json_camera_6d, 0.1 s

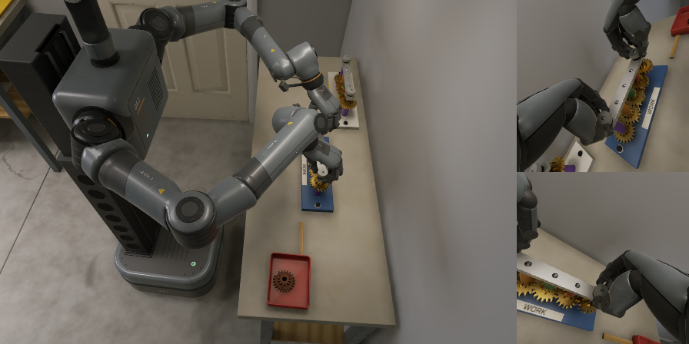R 184 -3 1035, 0 57 82, 97 19 -14, 21, tips 17 27 123, 25 64 125, 6 64 125, -13 57 121. L 193 -142 1135, 0 58 82, -77 -52 37, 21, tips 16 -27 123, 25 -65 125, 6 -64 125, -13 -57 121. Base. Camera 981, 0 -57 -82
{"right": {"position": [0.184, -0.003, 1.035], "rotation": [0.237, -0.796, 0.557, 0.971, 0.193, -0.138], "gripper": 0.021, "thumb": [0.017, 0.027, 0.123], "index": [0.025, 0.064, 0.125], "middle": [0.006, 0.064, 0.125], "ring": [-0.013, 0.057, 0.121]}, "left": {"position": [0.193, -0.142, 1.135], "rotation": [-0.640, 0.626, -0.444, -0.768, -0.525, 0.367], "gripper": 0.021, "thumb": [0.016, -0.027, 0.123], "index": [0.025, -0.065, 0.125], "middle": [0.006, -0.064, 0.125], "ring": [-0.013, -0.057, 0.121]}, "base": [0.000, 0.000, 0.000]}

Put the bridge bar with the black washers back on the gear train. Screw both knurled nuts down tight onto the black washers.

{"right": {"position": [0.184, -0.004, 1.033], "rotation": [0.240, -0.795, 0.557, 0.971, 0.196, -0.138], "gripper": 0.021, "thumb": [0.016, 0.025, 0.123], "index": [0.025, 0.065, 0.125], "middle": [0.006, 0.065, 0.125], "ring": [-0.013, 0.058, 0.121]}, "left": {"position": [0.194, -0.144, 1.134], "rotation": [-0.736, 0.552, -0.392, -0.677, -0.604, 0.421], "gripper": 0.005, "thumb": [0.020, -0.058, 0.111], "index": [0.023, -0.043, 0.117], "middle": [0.006, -0.055, 0.121], "ring": [-0.014, -0.057, 0.121]}, "base": [0.000, 0.000, 0.000]}
